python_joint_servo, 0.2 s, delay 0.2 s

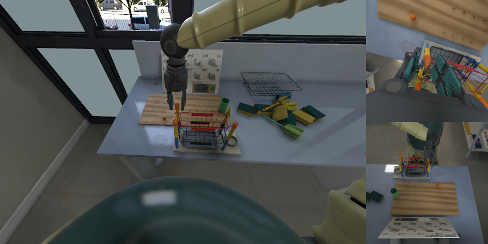R joints 135 17 66 117 -52 -65 76, 521 104 225, -1 1 -100, 12 -99 -1, 36. Torso joints 481. Camera 127 12 576, 64 11 -76, 16 -99 0
arm.servo_j([2.365, 0.291, 1.144, 2.048, -0.905, -1.141, 1.324])
arm.gripper.move(0.036)
torso.move(0.481)

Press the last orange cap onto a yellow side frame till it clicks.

arm.servo_j([2.379, 0.297, 1.178, 2.008, -0.870, -1.195, 1.302])
